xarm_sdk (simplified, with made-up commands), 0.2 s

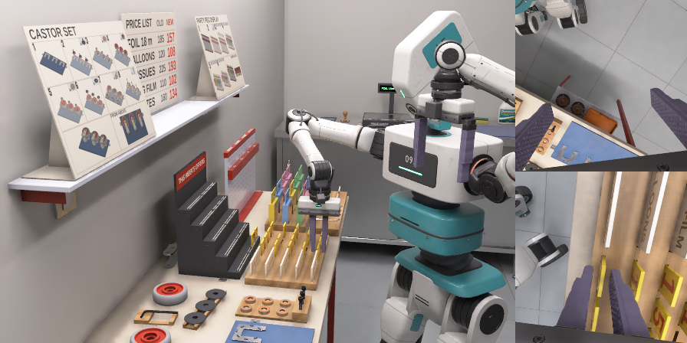R 330 -201 57, 0 0 -100, 78 -63 0, 22. L 330 300 444, 0 0 -100, 0 100 0, 128. Base. Camera 1277 1258 807, -43 -86 -27, -89 45 -1
right.set_servo_cartesian([329.9, -200.7, 57.4, -180.0, 0.2, 51.2])
right.set_gripper_position(146)
left.set_servo_cartesian([329.7, 300.1, 443.7, -179.9, 0.1, -179.9])
left.set_gripper_position(850)
base.move(0.0, 0.0, 0.0)

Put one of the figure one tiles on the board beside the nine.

right.set_servo_cartesian([330.7, -201.4, 57.4, -180.0, 0.2, 50.7])
right.set_gripper_position(0)
left.set_servo_cartesian([329.7, 300.0, 443.6, -179.9, 0.0, -179.9])
base.move(0.0, -0.1, 0.0)
